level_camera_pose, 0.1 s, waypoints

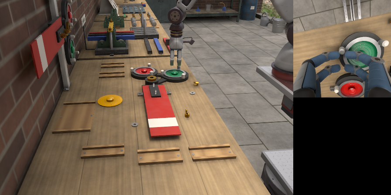R 144 478 1269, 1 100 0, -8 0 -100, 11, tips 18 -13 130, 18 14 130, -18 12 130, -18 -12 131. Base. Camera 522, 0 47 88, 100 1 0
R536619567501600500492500400011t500500500i500500500m500500500r500500500 B500500500

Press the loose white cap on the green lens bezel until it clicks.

R536620567501600500492500400001t500504500i500493500m500493500r500507500 B500500501
